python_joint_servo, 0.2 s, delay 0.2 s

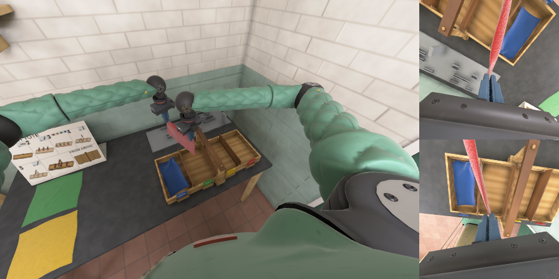R joints 75 43 -85 123 77 -91 52, 621 -102 336, 0 0 -100, 45 -89 0, 3. L joints 85 25 -94 93 -96 84 95, 806 -6 334, 0 0 -100, -45 89 0, 3. Torso joints 927. Base. Head -20 48. Camera 142 -24 863, 62 -23 -75, -34 -94 1
right.servo_j([1.308, 0.758, -1.491, 2.145, 1.343, -1.582, 0.906])
right.gripper.move(0.003)
left.servo_j([1.477, 0.439, -1.641, 1.619, -1.667, 1.461, 1.657])
left.gripper.move(0.003)
torso.move(0.927)
base.move(0.000, 0.000, 0.000)
head.move(-0.350, 0.837)

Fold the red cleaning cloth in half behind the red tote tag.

right.servo_j([1.308, 0.757, -1.491, 2.148, 1.343, -1.583, 0.910])
right.gripper.move(0.005)
left.servo_j([1.479, 0.442, -1.642, 1.625, -1.668, 1.461, 1.660])
left.gripper.move(0.004)
base.move(0.008, -0.005, -0.209)
